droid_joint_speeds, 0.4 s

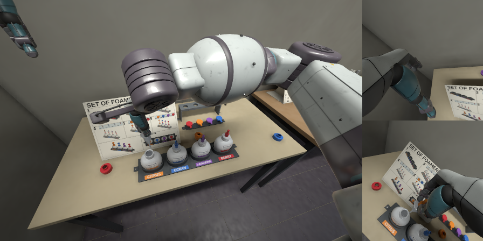R joints 120 35 -83 137 60 -91 84, 526 35 263, 1 0 -100, 96 29 0, 8, tips 21 43 153, 33 72 155, 9 72 155. L joints -4 131 51 107 91 -83 79, 700 301 502, -2 0 -100, -85 -52 1, 119, tips 21 14 152, 30 -130 154, 6 -130 154. Torso joints 444. Base. Head -14 44. Camera 213 -19 584, 70 -18 -69, -25 -97 0

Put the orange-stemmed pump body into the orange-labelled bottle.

[-0.03, -0.07, -0.03, 0.00, -0.06, -0.02, 0.04, 1.00, -0.001, -0.006, 0.001, 0.002, 0.003, 0.000, 0.001, 0.003, 0.001, 0.00, -0.01, 0.00, 0.00, 0.00, 0.00, 0.00, 0.00, 0.000, 0.000, 0.000, 0.000, 0.000, 0.000, 0.000, 0.000, 0.000, 0.000, 0.000, 0.000, 0.000, 0.00, 0.00]
